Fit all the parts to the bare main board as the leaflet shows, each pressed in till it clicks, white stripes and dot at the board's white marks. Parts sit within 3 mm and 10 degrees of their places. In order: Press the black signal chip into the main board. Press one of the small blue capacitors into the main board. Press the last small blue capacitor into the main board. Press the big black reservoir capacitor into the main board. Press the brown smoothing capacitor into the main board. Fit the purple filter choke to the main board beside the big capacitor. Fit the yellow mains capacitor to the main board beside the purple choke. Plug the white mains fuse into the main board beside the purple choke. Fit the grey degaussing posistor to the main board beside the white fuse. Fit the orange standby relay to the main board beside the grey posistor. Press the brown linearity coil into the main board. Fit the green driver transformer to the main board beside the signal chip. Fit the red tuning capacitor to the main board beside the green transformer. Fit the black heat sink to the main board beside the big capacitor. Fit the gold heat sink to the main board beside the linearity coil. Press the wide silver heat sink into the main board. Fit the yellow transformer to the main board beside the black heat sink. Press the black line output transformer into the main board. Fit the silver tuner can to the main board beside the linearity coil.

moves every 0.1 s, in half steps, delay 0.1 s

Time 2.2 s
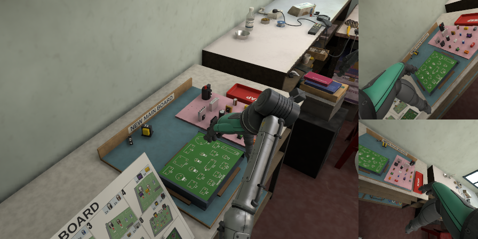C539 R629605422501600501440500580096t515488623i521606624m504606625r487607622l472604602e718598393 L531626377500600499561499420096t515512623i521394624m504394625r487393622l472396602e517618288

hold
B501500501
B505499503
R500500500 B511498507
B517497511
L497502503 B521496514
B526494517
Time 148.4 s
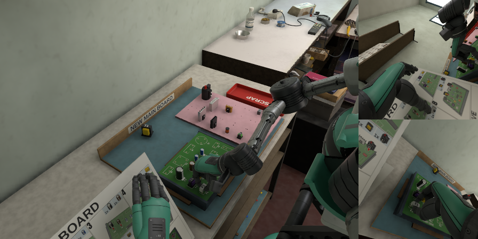C539 R514672385496600506425493565000t516535624i517557625m507545563r490543556l478542551e584626435 L479634341460559570483571431096t515512623i521394624m504394625r487393622l472396602e555595246

R504498499
hold
R502502499
R500504500
R500506500
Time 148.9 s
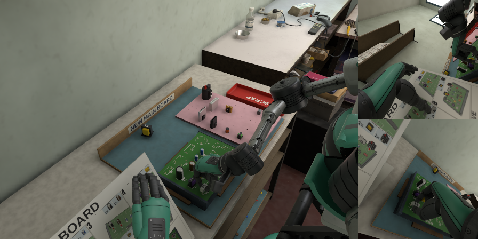C539 R515672385496600506425493565000t516535624i517557625m507545563r490543556l478542551e585626435 L479634341460559570483571431096t515512623i521394624m504394625r487393622l472396602e555595246

hold
hold
hold
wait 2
R501508502t505524490i503477490
R501512502t505526489i503476489
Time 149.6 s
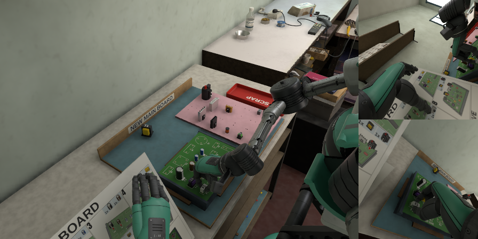C539 R515672385496600506425493565000t516535624i517557625m507545563r490543556l478542551e585626435 L479634341460559570483571431096t515512623i521394624m504394625r487393622l472396602e555595246

R501518502t505527488i504475488
R501522502
R501524502e500500500
R501522502
hold
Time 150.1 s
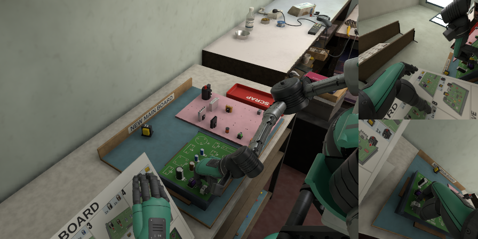C539 R515674384495600506424492565000t515536623i516557625m507545563r490543556l478542551e585626435 L480634341460559570483571431096t515512623i521394624m504394625r487393622l472396602e555595246

Rt503525489i505474487
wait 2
R500512503
R500504503
R501500502
R501496502
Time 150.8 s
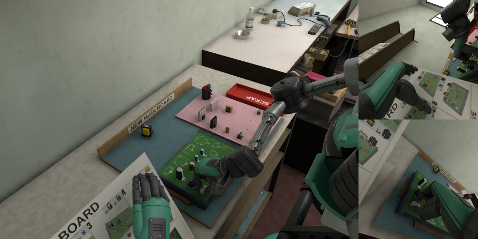C539 R515674384496600506425493565000t515536623i517557625m507545563r490543556l478542551e585626435 L480634341460559570483571431096t515512623i521394624m504394625r487393622l472396602e555595246

R501496502
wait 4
Rt501514496i502486495
R501500502t500501500i500499500
Rt500499500i500501500
R503502500t500499500i500502500
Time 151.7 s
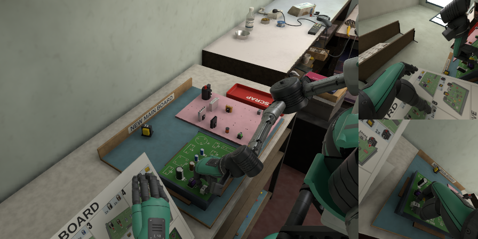C539 R515673385496600506425493565002t515535624i517558625m507545563r490543556l478542551e585626435 L479634341460559570483571431096t515512623i521394624m504394625r487393622l472396602e555595246

Rt500499499i500502499
R502500499t500498499i500502499
R502498499t500495500i499505500m500499504r500498503l500499503
R502494499r500497504
R500490500m500499508r500498506l501498506
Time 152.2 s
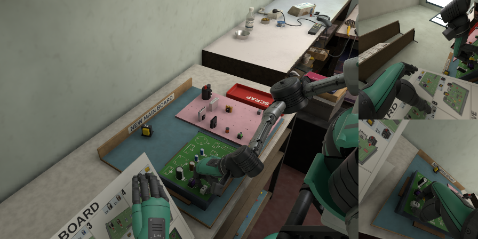C539 R515673385496600506425493565007t515531624i516562625m507544564r490542558l478541552e585626435 L479634341460559570483571431096t515512623i521394624m504394625r487393622l472396602e555595246

R500484500m500500505l500499503
R500476500i499501500l500500503
R500474500m500500502r500500502l500500502
R500482500m500500502r500500502
Rr500500502
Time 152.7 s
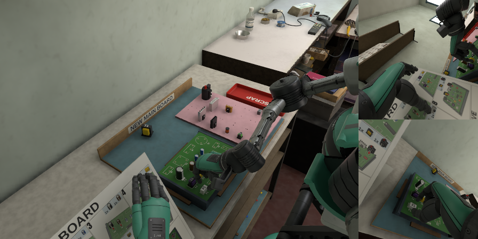C539 R515669385496600506425493565011t515529624i515565625m507544571r490540563l478540557e584625435 L479634341460559570483571431096t515512623i521394624m504394625r487393622l472396602e555595246

Rm499500502r500500502l501500501
Rm499500502r500500502
R501498502t500496500i500503500
R505494506t500495500i500504500l500499501
R508488514m500500501
R519488529
R529490546e527494547
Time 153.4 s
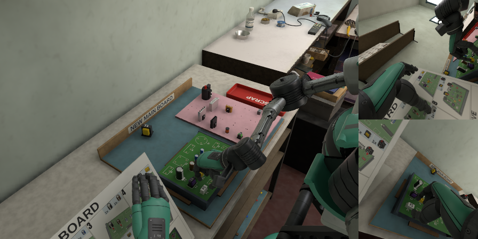C539 R516667386496600506425493565017t515525624i515569625m506544574r490540566l479539559e585624437 L479634341460559570483571431096t515512623i521394624m504394625r487393622l472396602e555595246

R539494563e542492564
R549496576e556492573
R556498586499498498500e570492578
R559498590e583488578
R559500593e589482573
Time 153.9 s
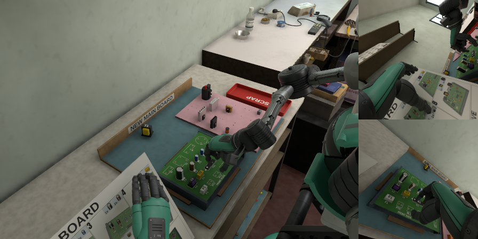C539 R525665400496600506424493565017t515524624i515569625m506543574r490540566l479539560e597623453 L479634341460559570483571431096t515512623i521394624m504394625r487393622l472396602e555595246

R560502592500500500500e595476569
R560502592e602472561
R560500592e608466555
R559500593e610460545
R559502593499498498500e615456535
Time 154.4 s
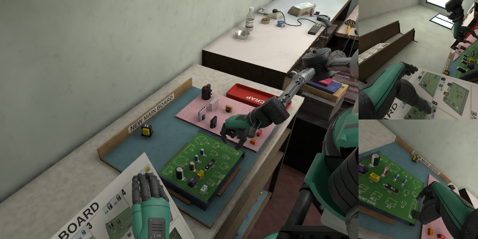C539 R542665426496600505424493564017t515524624i515569625m506543574r490540566l479539560e622616470 L479634341460559570483571431096t515512623i521394624m504394625r487393622l472396602e555595246

R559500593e618450525
R562500594e617446513
R562500594498500501500e613444501
R560502592e608444492
R559502593e597446483
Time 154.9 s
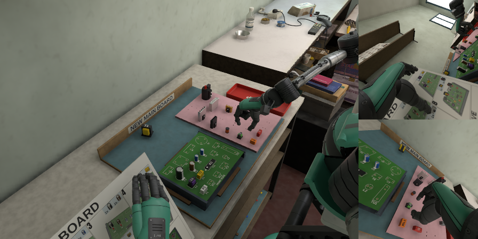C539 R558666450496600504423494564017t515524624i515569625m506543574r490540566l479539560e652603475 L479634341460559570483571431096t515512623i521394624m504394625r487393622l472396602e555595246

R559500593e588446477
R558502589500498500500
R555506584
R549510576
R541514566
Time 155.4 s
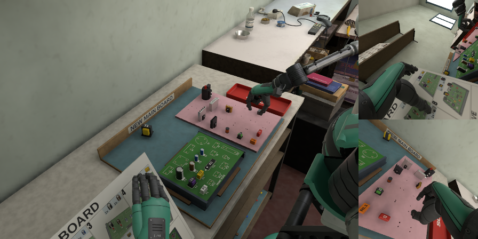C539 R573666473496600503423494563017t515524624i515569625m506543574r490540566l479539560e674590469 L479634341460559570483571431096t515512623i521394624m504394625r487393622l472396602e555595246

R532518551
R525522537
R513522520
R507520510
R501512502
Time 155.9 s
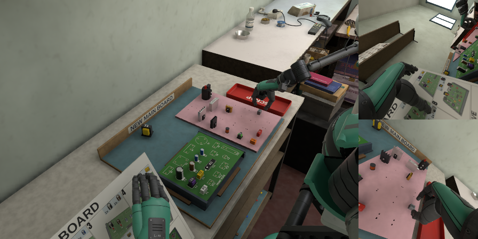C539 R581671485496600503423495563017t515524624i515569625m506543574r490540566l479539560e679587466 L479634341460559570483571431096t515512623i521394624m504394625r487393622l472396602e555595246

R500504500500500500500
hold
hold
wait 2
R500512500t500502500i500498500
R500522500t501506499i501494499m500500499r500500499
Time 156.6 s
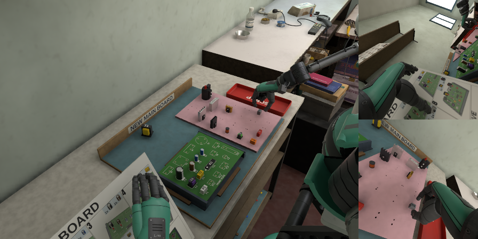C539 R581673485495600503423494563017t515524624i515569625m506543574r490540566l479539560e678587467 L479634341460559570483571431096t515512623i521394624m504394625r487393622l472396602e555595246

R500526500t500501500i500498500m501500500r500499500
R500520500t500506499i500493498m500500499r500500499l500500499
R500510500t501513497i502487496m500500497r500500497l501500498
Rt500500501i500499500m499500500r500501500l501500500
Rt499495502i499506502r500500501l500500501
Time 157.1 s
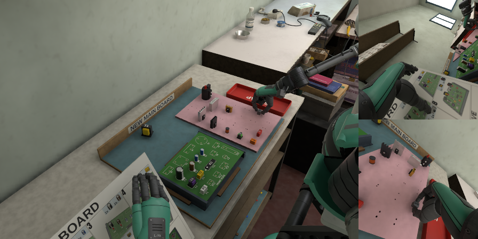C539 R581678486496600503423495563003t516534622i517559623m506543572r490540564l479539558e676589468 L479634341460559570483571431096t515512623i521394624m504394625r487393622l472396602e555595246

Rt499491502i498510503m500500502
R500500500t500500501i499502501
Rt500507500i500495500
hold
Ri501494500
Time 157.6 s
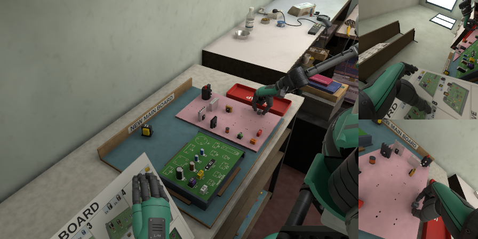C539 R581678486496600503423494563008t515531625i515564626m506543574r490540566l478539560e676589468 L479634341460559570483571431096t515512623i521394624m504394625r487393622l472396602e555595246

Rt500505499i500495499
Rt500501500i500498500
Rt500504499i500496499
Rt501508498i501492498m500500498r500500498l501501498
Rm500500497r500500497
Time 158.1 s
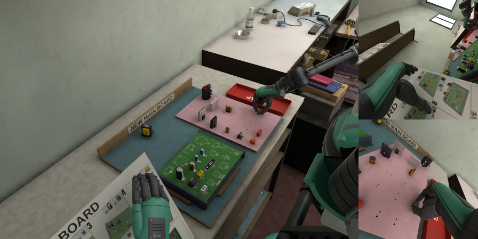C539 R581678486496600503423494563002t515534625i516560626m506543574r490540566l478539560e676589468 L479634341460559570483571431096t515512623i521394624m504394625r487393622l472396602e555595246

Rt501507498i501494498m500500497l501500497
Rt500505499i500496499m500500497r500500497l500500498
Rt500504499i500497499m500500497l500500498
Rt500503499i500498499r500501498
R500498500t500504499i500496499m500500501r500501500
R500490500t501510497i502491497m500500501
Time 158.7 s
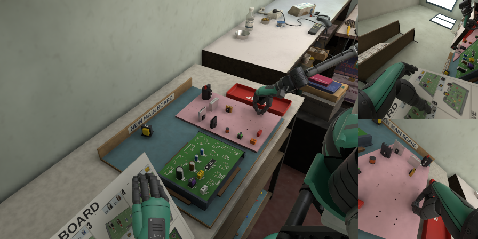C539 R581678486496600503423494563002t515535625i516559625m506544569r490541561l479540556e676589468 L479634341460559570483571431096t515512623i521394624m504394625r487393622l472396602e555595246

R500480500t502516494i503484494m500500499r500501499l500501499
R498468497t502519493i503482493m500500497r500500497l500501498
R493460490
R483456473i503482493m500500497r499500497l500501498
R472458456m500500497l500501498
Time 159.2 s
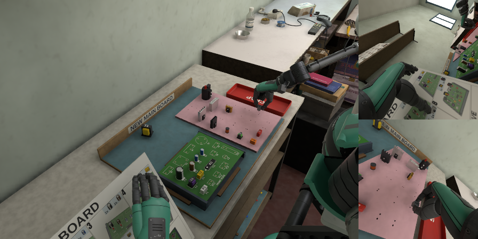C539 R580671484495600503423494563000t515536624i516558625m506544567r490541559l478541554e678587467 L479634341460559570483571431096t515512623i521394624m504394625r487393622l472396602e555595246

R458466436m500500497r500501498l500501498
R450476422
R445486412m500501498r500501499l500500499
R442494408
R440498405e411548528
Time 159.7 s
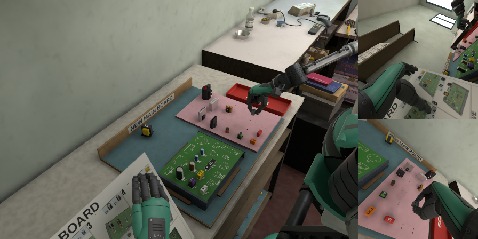C539 R568664465496600503423494563000t515536624i517558625m507544563r490542557l478542551e670593471 L479634341460559570483571431096t515512623i521394624m504394625r487393622l472396602e555595246

R440498405
R438498406501498502500
R440502405
R440500405
R440500405e383548482
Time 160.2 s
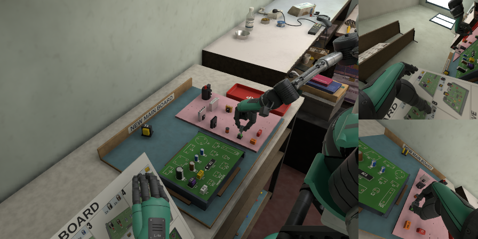C539 R552664441495600504422494562000t515536624i517558625m507545563r490542557l478542551e645606475 L479634341460559570483571431096t515512623i521394624m504394625r487393622l472396602e555595246

R441500407e383542472
R441500407e385538463
R440500405500498500500e390538452
R440498405e396532443
R444500410501498502500e405526438
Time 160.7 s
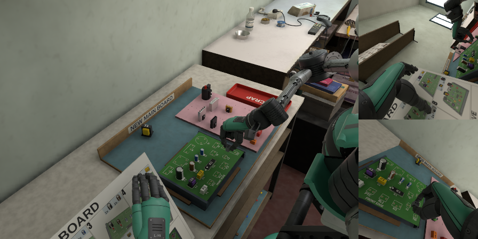C539 R536664417495600504422494562000t515536624i517558625m507545563r490542557l478542551e616618467 L479634341460559570483571431096t515512623i521394624m504394625r487393622l472396602e555595246

R447502415e415520436
R451504424e429514438
R459504434e443510443
R467506445e457508452
R475510456
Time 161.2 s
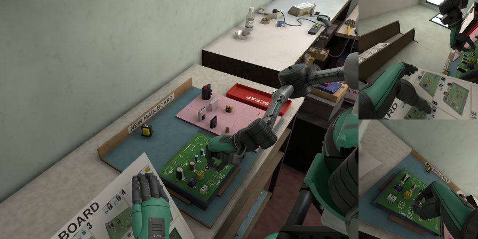C539 R524665397495600505421493561000t515536624i517558625m507545563r490542557l478542551e595623451 L479634341460559570483571431096t515512623i521394624m504394625r487393622l472396602e555595246

R484514475
R493516490
R500512500
hold
Rt503518493r500501499
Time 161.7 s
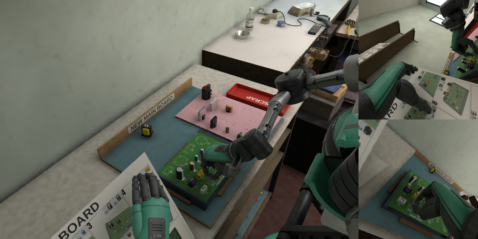C539 R521669393495600505421493561000t515536624i517558625m507545563r490542557l478542551e591625445 L479634341460559570483571431096t515512623i521394624m504394625r487393622l472396602e555595246

hold
hold
R500504500500504500500
R500508500501508502500
R502510499501510502500
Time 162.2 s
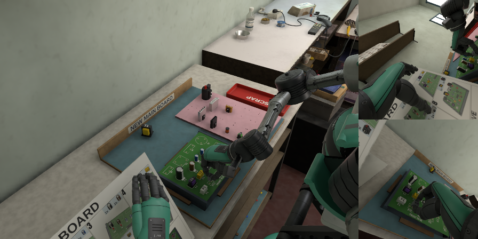C539 R521669393494600505422493563000t515536624i517558625m507545563r490543556l478542551e591625445 L479634341460559570483571431096t515512623i521394624m504394625r487393622l472396602e555595246

R502510499501510502500
R501508502
R500506500
R500504500
R500504500
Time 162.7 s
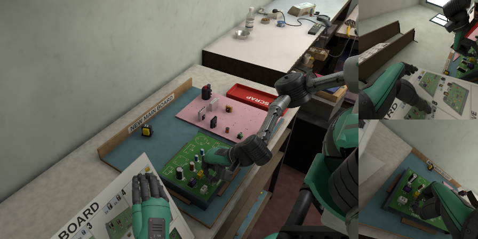C539 R521671392494600506426491567000t515536624i517558625m507545563r490543556l478542551e591626443 L479634341460559570483571431096t515512623i521394624m504394625r487393622l472396602e555595246

hold
hold
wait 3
R500506500t504525490i504476489
R500510500t504526489i504474488
R500514500
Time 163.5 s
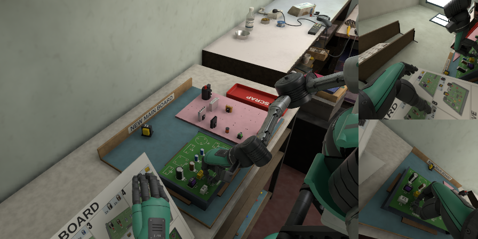C539 R521673392494600506426491567000t515536624i516558625m507545563r490543556l478542551e591627443 L479634341460559570483571431096t515512623i521394624m504394625r487393622l472396602e555595246

R501514502t504527488
R501518502
R501522502
R501522502500500497500
hold
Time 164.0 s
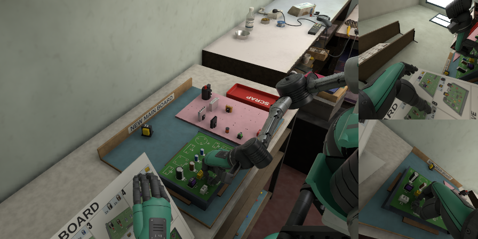C539 R521674392493600506426491567000t515537624i516558625m507545563r490543556l478542551e591627443 L480634341460559570483571431096t515512623i521394624m504394625r487393622l472396602e555595246

hold
R501512502
R501504502
R498500501e497494502
R500496500e495492504
R500496500
hold
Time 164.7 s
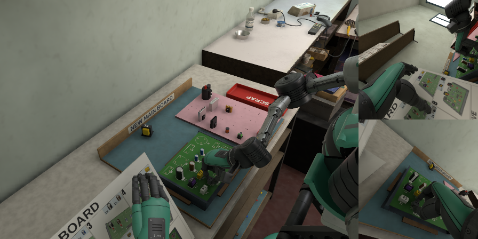C539 R521673392494600506426492566000t515537624i516558625m507545563r490543556l478542551e591627443 L479634341460559570483571431096t515512623i521394624m504394625r487393622l472396602e555595246

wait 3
R500498500t501514495i502486495
R500500500t501500500i500499500
Rt500499500i500501500
R500502500t500499500i500502500
Rt500499500i500502500
R501500502t500498500i500502500
R501498502t500492500i499507500m500498503r500499504l501498502
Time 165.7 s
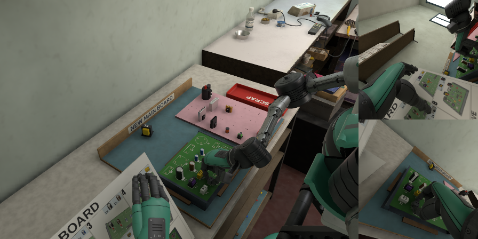C539 R521673392494600506426491567004t515534624i516561626m507545563r490543556l478542551e591627443 L479634341460559570483571431096t515512623i521394624m504394625r487393622l472396602e555595246

R500496500t500492500i499505500m500497505l501498503
R500490500t500494500m500500506r500498507l501498506
R500482500t500498500m500500504
R501476502r500500503
R502474499m500500502r500500502l500500502
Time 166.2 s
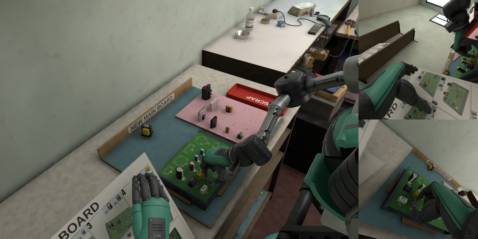C539 R521671393494600506426491567014t515526624i516567626m507543569r490541563l479539557e591626443 L479634341460559570483571431096t515512623i521394624m504394625r487393622l472396602e555595246

R500482500m500500502r500500502l500500502
Rm500500502
Rm500500502
Rm500500502r500499501
R501498502t500498500i499503500m500500502
R506494505500494500500t500496500i499504500m499500502
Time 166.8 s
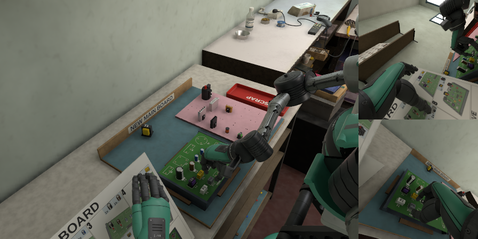C539 R521668393494600506426492567013t515526624i515567626m507543572r490540565l478539559e590625444 L479634341460559570483571431096t515512623i521394624m504394625r487393622l472396602e555595246

R512488513500486500500m499501502
R522488526500476500500t500498500
R532490536500468500500
R538494541500462500500e562472574
R539496543499460498500e569466573
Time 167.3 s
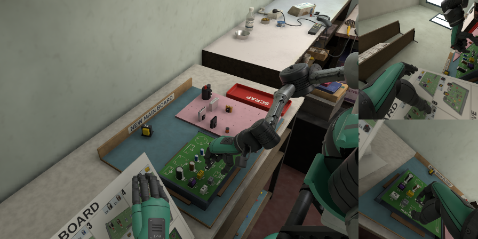C539 R526666398493600505415492551019t515523624i515571626m506544574r490540566l478539559e596623453 L479634341460559570483571431096t515512623i521394624m504394625r487393622l472396602e555595246

R539496543499460498500e577464567
R539498543500462500500e581466559
R539498543500462500500e585464554
R539502543499460498500e586462546
R538500544499460498500e587458540
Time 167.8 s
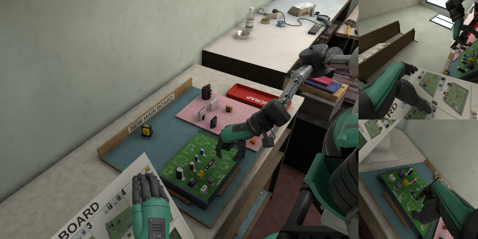C539 R536665409493600502402492518019t515523624i515571626m506544574r490540566l478539559e616614469 L479634341460559570483571431096t515512623i521394624m504394625r487393622l472396602e555595246

R539500546500462500500e585456531
R539500543500462500500
R539500543499460498500
R538500544499460498500
R539502546499460498500
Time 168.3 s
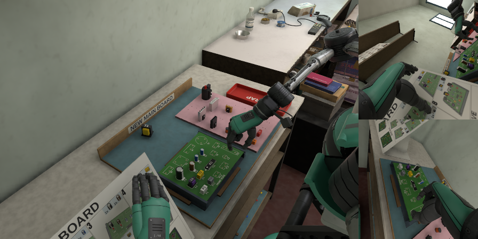C539 R546665420493600500402493483019t515523624i515571626m506544574r490540566l478539559e637603476 L479634341460559570483571431096t515512623i521394624m504394625r487393622l472396602e555595246

R538502544500462500500
R538502544500462500500
R538504544502460499500
R538506544500460497500
R536510545500460497500
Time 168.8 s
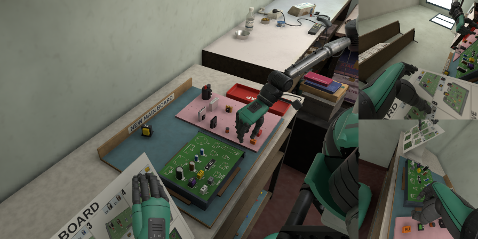C539 R556666431494600498414494450019t515523624i515571626m506544574r490540566l479539559e652594477 L479634341460559570483571431096t515512623i521394624m504394625r487393622l472396602e555595246

R536514543499460498500
R532520536500462500500
R527526530500466500500
R516526518502476499500
R508522507502486499500
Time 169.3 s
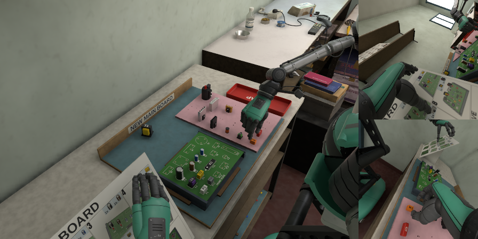C539 R565670441496600496434494426019t515523624i515571626m506544574r490540566l479539559e657593476 L479634341460559570483571431096t515512623i521394624m504394625r487393622l472396602e555595246

R503512500500494500500
hold
hold
R500500500
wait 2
R499512498500498497500t500503500i500496499
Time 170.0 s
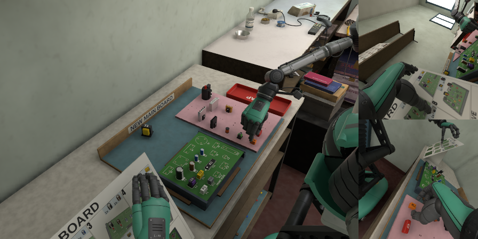C539 R565673441496600496437494423019t515523624i515571626m506544574r490540566l478539559e656594476 L479634341460559570483571431096t515512623i521394624m504394625r487393622l472396602e555595246

R497522500t501507499i501491498m500500498r500500499l500500499
R499526498t500502500i500497500m501500500r500501500l501500500
R500520500i500501500r500500501
R500510500m500500501r500500501l500500501
hold
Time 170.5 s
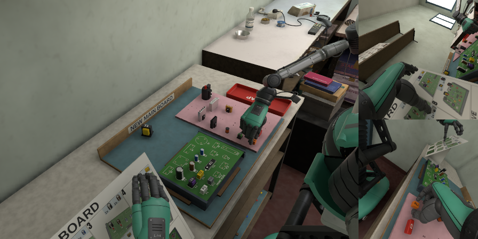C539 R565678441497600496437495422014t515526624i515567625m507544574r490540566l479539559e653596476 L479634341460559570483571431096t515512623i521394624m504394625r487393622l472396602e555595246

hold
Rt500503500i500499500
R500500500t500505500i500497500
Rt500505500
Rt500505500i500497500
Rt500504500i500497500
